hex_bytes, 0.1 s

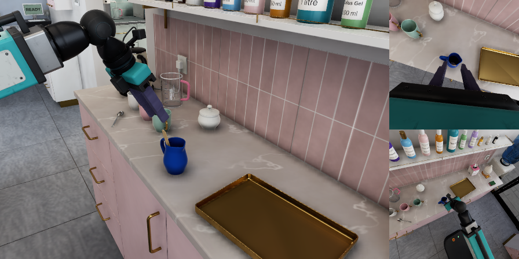R -96 329 738, 40 87 30, 68 -6 -73, 44. Camera 1413, 1 45 89, 100 -1 0

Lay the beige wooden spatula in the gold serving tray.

7C280289A81E81081DA73
